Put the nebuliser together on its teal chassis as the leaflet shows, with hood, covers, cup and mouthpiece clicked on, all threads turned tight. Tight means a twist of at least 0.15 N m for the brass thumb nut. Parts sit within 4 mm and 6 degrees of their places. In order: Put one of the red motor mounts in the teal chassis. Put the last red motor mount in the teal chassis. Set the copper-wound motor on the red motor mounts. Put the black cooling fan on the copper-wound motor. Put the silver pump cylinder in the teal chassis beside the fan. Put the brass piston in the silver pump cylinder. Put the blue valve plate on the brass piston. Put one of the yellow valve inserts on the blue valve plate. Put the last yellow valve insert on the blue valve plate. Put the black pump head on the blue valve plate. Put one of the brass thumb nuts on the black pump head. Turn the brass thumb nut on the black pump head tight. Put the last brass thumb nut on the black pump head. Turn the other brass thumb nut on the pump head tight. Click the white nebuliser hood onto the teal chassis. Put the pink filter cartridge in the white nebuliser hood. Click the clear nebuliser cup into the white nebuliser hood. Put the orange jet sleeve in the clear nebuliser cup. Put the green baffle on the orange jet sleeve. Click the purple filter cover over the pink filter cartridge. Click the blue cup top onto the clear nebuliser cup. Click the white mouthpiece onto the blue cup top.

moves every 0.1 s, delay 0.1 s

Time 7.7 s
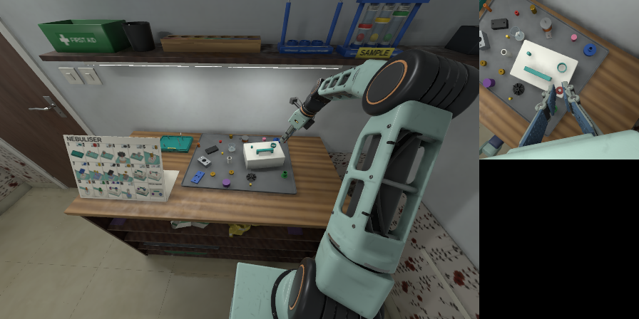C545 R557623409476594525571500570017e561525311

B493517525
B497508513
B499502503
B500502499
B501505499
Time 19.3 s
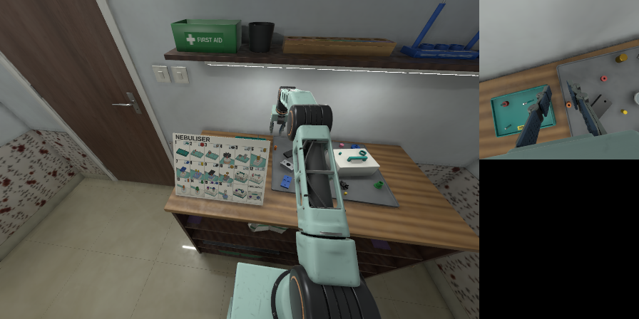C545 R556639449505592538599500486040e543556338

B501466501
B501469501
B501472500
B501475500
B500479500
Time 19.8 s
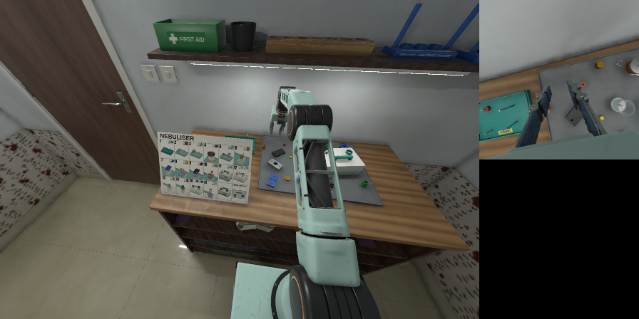C545 R556639449505592538599500486040e542556338

B500483500
B500487500
B500492500
hold
hold
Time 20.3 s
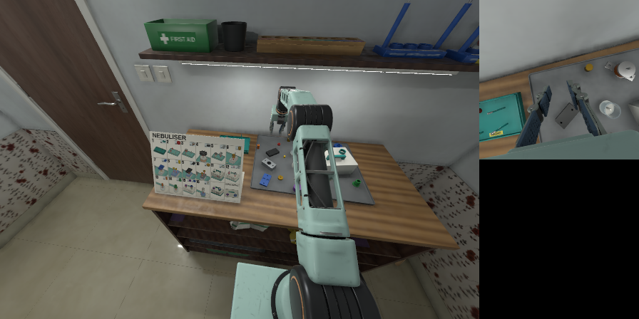C545 R556639449505592538599500486040e542556338

hold
hold
hold
R512509497
R523518495
R522524495
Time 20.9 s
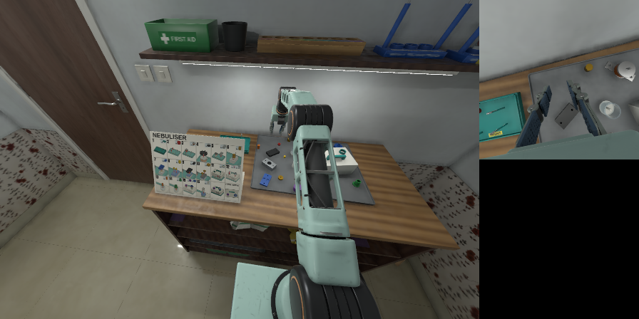C545 R560641449506592538599500486040e546557338

R513524497
R506515498
R502505499
hold
hold
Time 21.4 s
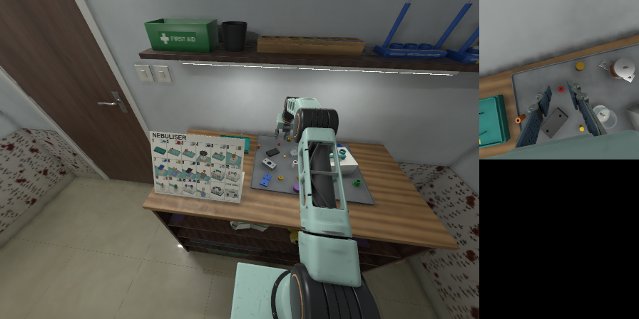C545 R565649447505592538599500486040e547559338

R501508500
R501516500
R500520500
R500518500
R500515500
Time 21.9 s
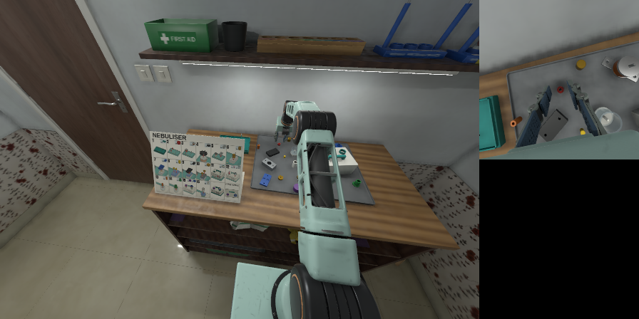C545 R565656447505593538599500486040e548563340

R500510501
R500507500
R500504499
hold
R500500500
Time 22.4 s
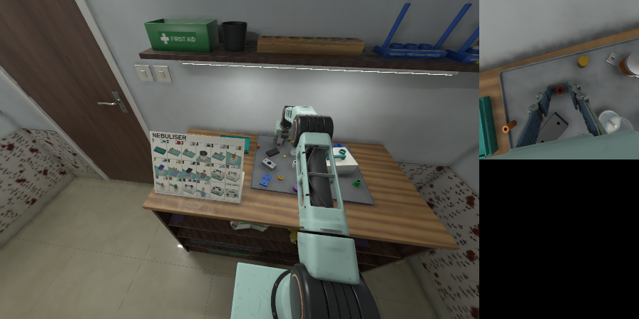C545 R565661447505592538599500486040e548565340

hold
R500500500500500500460
hold
hold
hold
hold
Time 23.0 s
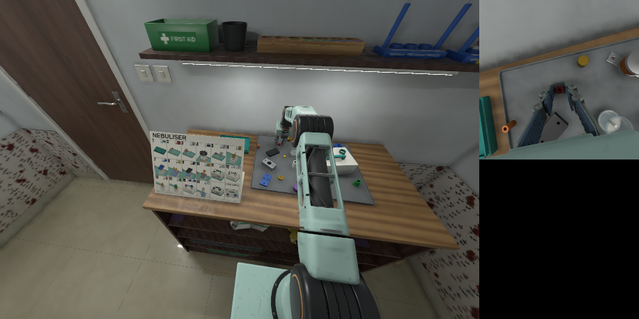C545 R565661447505592538599500486017e548565340

hold
hold
hold
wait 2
R499490500
R496480500500499500500
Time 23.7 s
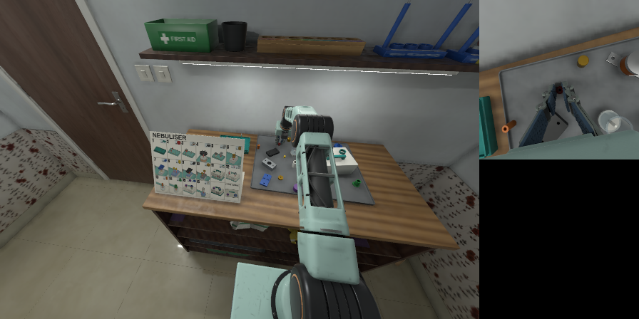C545 R565660447505592538599500486016e548564340

R485475499499496500500
R473477498499494500500
R461479497500491500500
R454482496500489500500
R451485495499489500500
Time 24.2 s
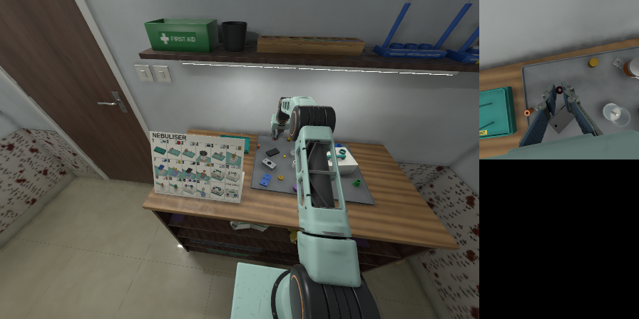C545 R551648446501592538600500497016e542554337

R450487495499489501500
R450489496500488501500
R451491496500488500500
R449494495500488500500
R449494496500488500500
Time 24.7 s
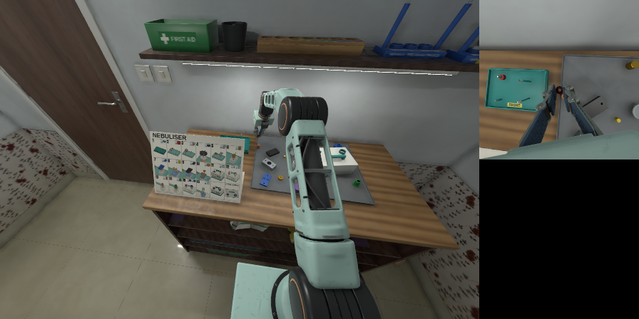C545 R524642444493593537598500519016e533550335

R449495496500488501500
R449498495500488501500
R450501495500488500500
R449503496500488500500
R451508496500489500500
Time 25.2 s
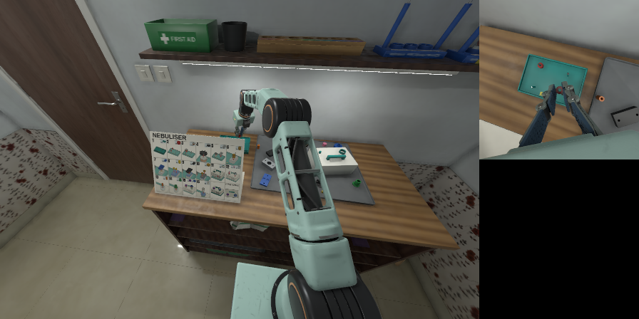C545 R495640442484593534591500542016e523553336

R457512496500490501500
R471516497500494501500
R485518498501497500500
R495511500
R499503500
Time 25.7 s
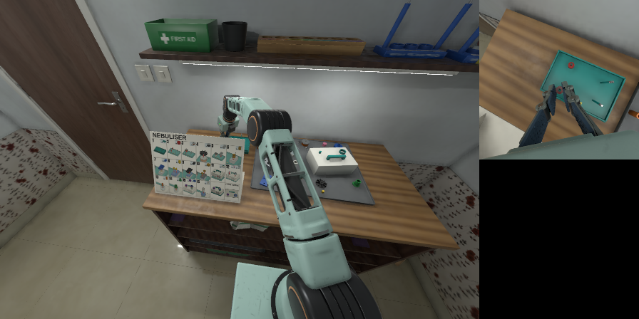C545 R479647440481593532585500552016e518560337

hold
hold
R500504501
R500507501
R500507501
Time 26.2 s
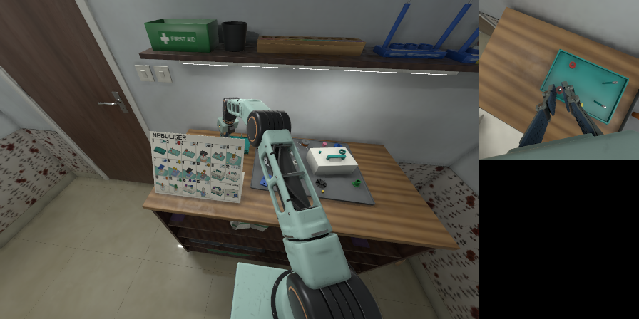C545 R479648441480592533585500552016e518560338

R500505500
R500505500
R500506500
R500504500
R500503500
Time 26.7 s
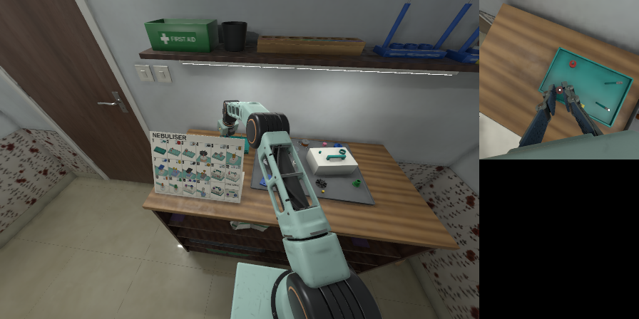C545 R479652441480592533585500553016e518562338

hold
hold
hold
R500507500
R500514500
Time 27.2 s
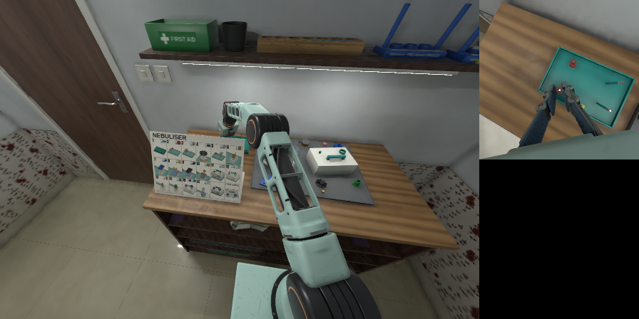C545 R479653441480592533585500552016e518563338

R500513500
R501506500500500500512
hold
hold
hold
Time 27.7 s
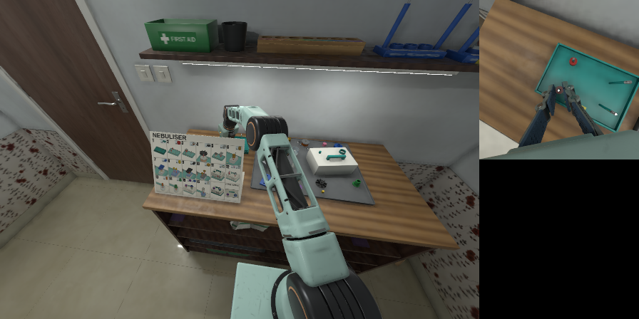C545 R479657441480592533585500553027e518565339

hold
hold
R499488500
R501476500
R507473500
R516478501500501500506
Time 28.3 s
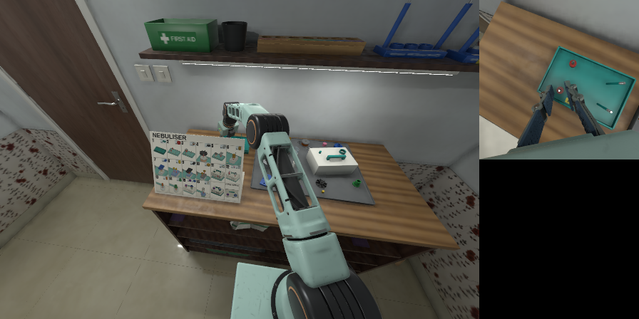C545 R479650441480592533585499553028e519560338

R531482502500503501500
R544485501500505501511
R552488502500505501500
R552492502500505500507
R552495502500505500500
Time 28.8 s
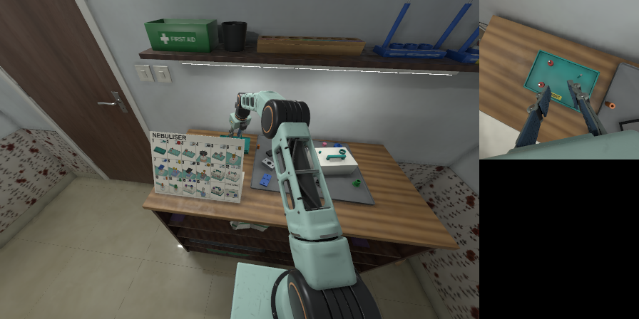C545 R501642442482592535589500546043e531550335

R552496502501505500506
R553497502501506500500
R554498502500506500506
R554499502500505500500
R553500502501505500506
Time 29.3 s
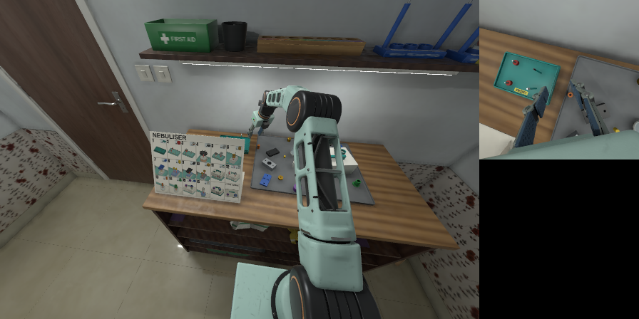C545 R530640442485591538593500537058e545547333

R553501502501505500500
R553501502501506500504
R553502502500506500500
R553503502500505500500
R553503502501505500500
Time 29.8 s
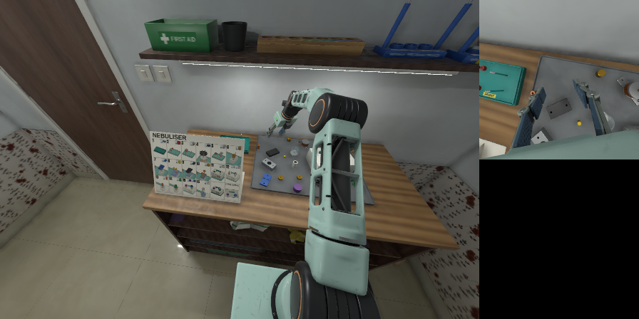C545 R557640443488591540596500528068e556549333

R553504502501506500500
R552504502501506500500
R553506502501505500500
R553507502501505500500
R550509502501505500500
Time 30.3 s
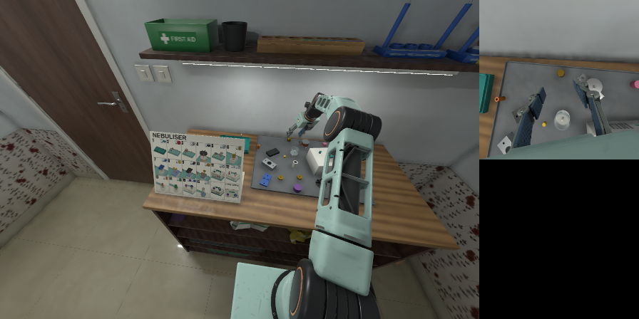C545 R589643444492590542598500518068e571562333

R540512502501505500500
R528513502
R514508501
R504503500501501499500
R500500500
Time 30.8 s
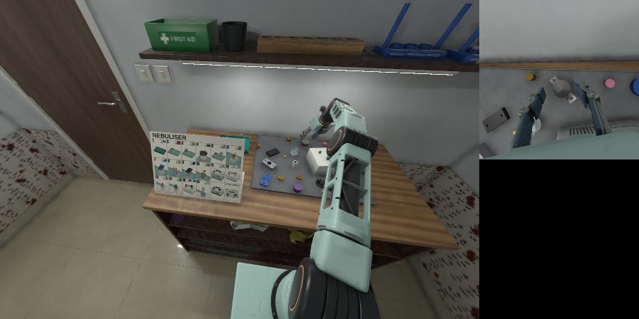C545 R605648444494590543599501512068e576572333

hold
R500501500
R501507500
R502514499
R502519499
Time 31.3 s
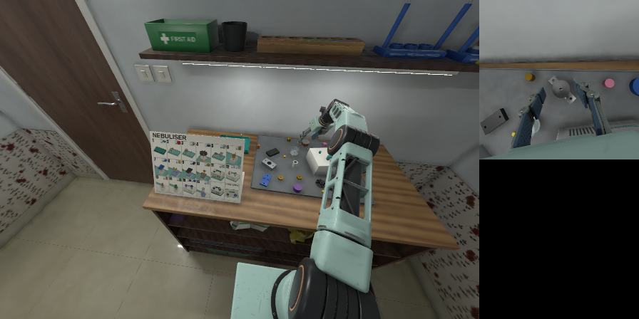C545 R605650444495590544599500512068e576573334

R501519500
R500514500
R499510500
R500506500
R500504500
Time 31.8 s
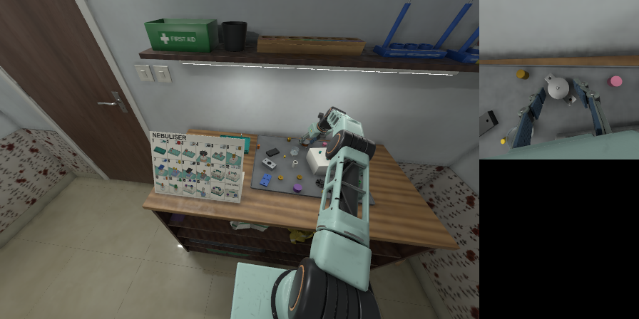C545 R606658444495590544599500511068e576576334

R500502500
hold
R500500500500500500460
R500500500500500500460
R500500500500500500460
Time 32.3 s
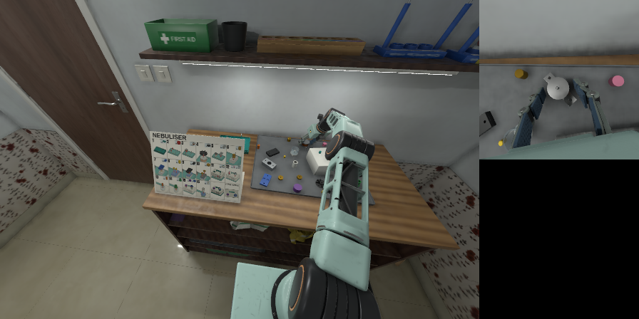C545 R606659444495590544599500511064e576577334

R500500500500500500460
R500500500500500500460
R500500500500500500490
R500500500500500500490
R500500500500500500490
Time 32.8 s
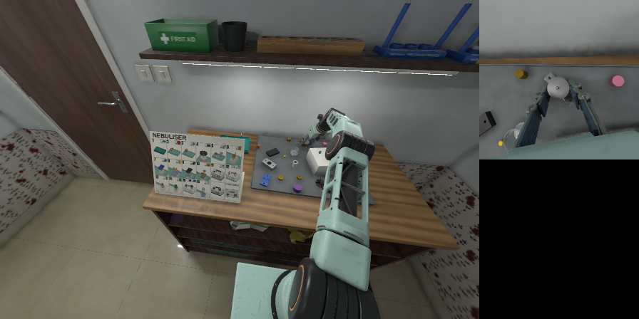C545 R606659444495590544599500512044e576577334

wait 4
R499491500
R498482500500501500500
R491476500500504500500
R483477499500508500500
R473480499500512500500
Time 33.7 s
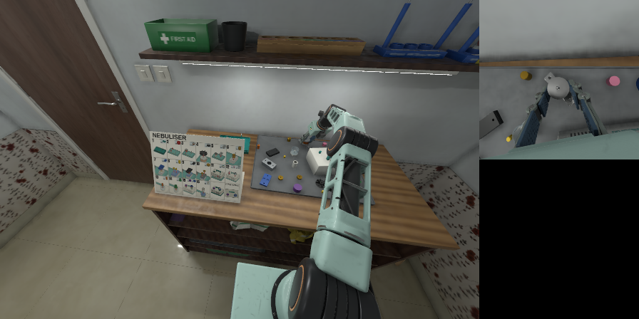C545 R603652444496590544600500507044e573567333

R466484499500514500500
R464488499500515499500
R465491498499515500500
R471493498499513500500
R478495499500510500500
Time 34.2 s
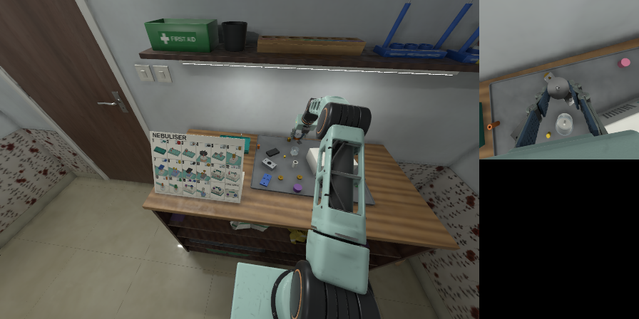C545 R585645443508590543598500480044e555552334

R488497500500506500500
R496499500
hold
hold
hold
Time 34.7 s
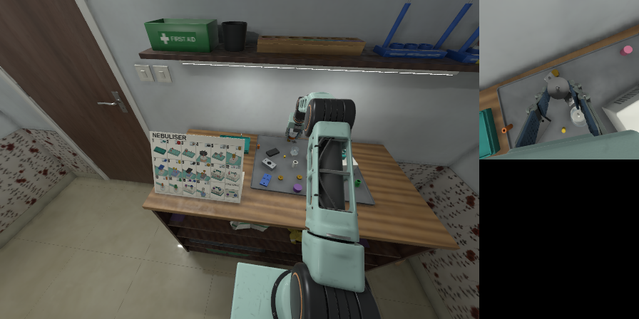C545 R580645443512590542596500473044e552551334

hold
B500502500
B500505500
B500511500
B500516500
B500521500
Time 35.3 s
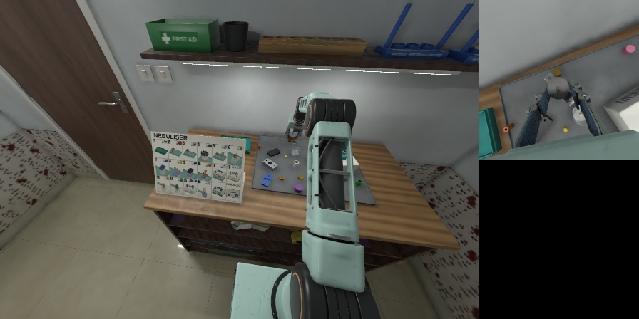C545 R580645443512590542596500473044e550551334

B500526500
B500529500
B500532500
B500534501
B500536501
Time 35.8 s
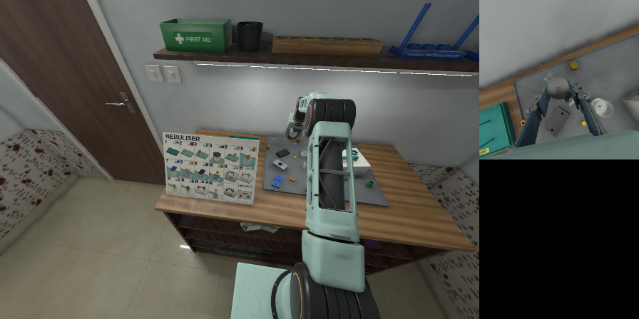C545 R580645443512590542596500473044e549551335

B500535500
B500535500
B500533500
B500531500
B500527500
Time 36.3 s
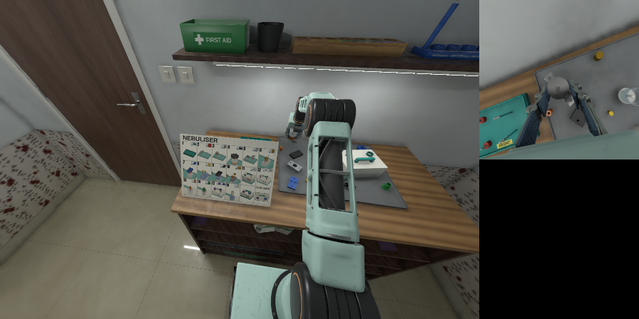C545 R580645443512590542596500473044e550551334

B500523500
B500519500
B500515500
B500509500
hold
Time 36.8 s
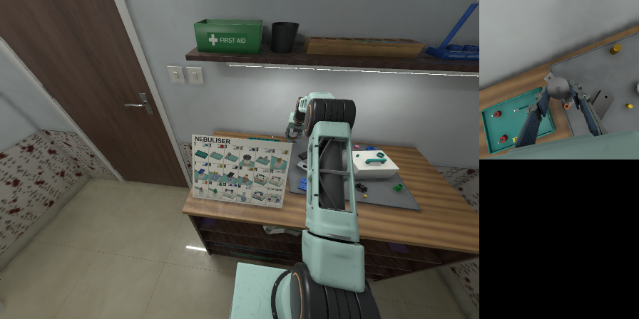C545 R580645443512590542596500473044e552551334

hold
hold
hold
hold
hold
R487493499500503500500
